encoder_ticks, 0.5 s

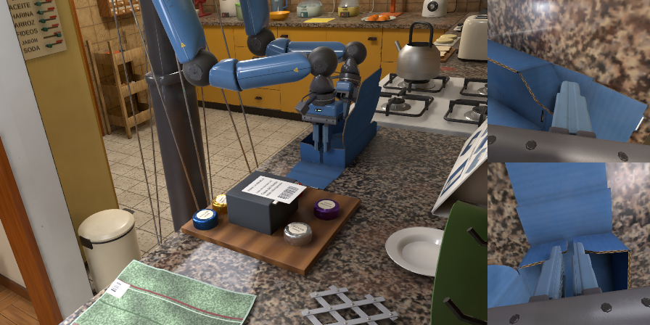R joints -18 10 89 0 -98 -72, 475 -86 61, 0 0 -100, -100 -1 0, 14. L joints 9 -1 91 28 -94 -7, 426 164 30, 1 -48 -88, -1 88 -48, 0. Torso joints 841. Base. Camera 921 -1085 542, -52 74 -43, 83 55 -8
1842,2157,3058,2048,931,1226,14,2151,2041,3081,2372,978,1963,0,841,0,0,2048

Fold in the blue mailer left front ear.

1844,2159,3040,2050,943,1225,16,2020,2110,3019,2312,986,2094,1,840,0,0,2048
